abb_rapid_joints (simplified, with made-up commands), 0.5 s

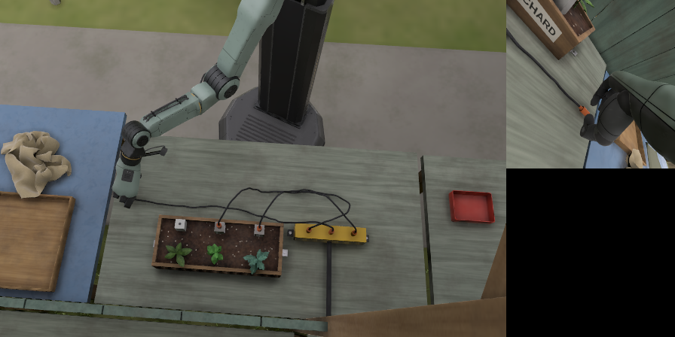R joints 22 28 77 15 -65 -51, 740 -219 40, 14 -29 -95, 93 36 3, 12, tips 22 35 129, 23 78 131, 8 52 89, -14 49 79. Torso joints 663. Base. Camera 925 370 1457, -31 -16 -94, -46 89 0
MoveAbsJ [22.4,27.5,76.5,15.5,-64.6,-51.2], v10, fine, tool0;
g_MoveTo 11.6;
Set_thumb [22.3,34.5,128.9];
Set_index [23.2,78.2,130.7];
Set_middle [8.0,52.3,89.2];
Set_ring [-13.6,48.6,79.3];
Set_torso [662.7];
Set_base [0.0,0.0,0.0];

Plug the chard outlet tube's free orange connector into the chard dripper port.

MoveAbsJ [21.9,27.3,75.3,14.8,-62.4,-51.6], v20, fine, tool0;
g_MoveTo 11.8;
Set_index [23.6,78.2,130.1];
Set_middle [7.7,52.1,89.0];
Set_ring [-13.6,48.1,79.1];
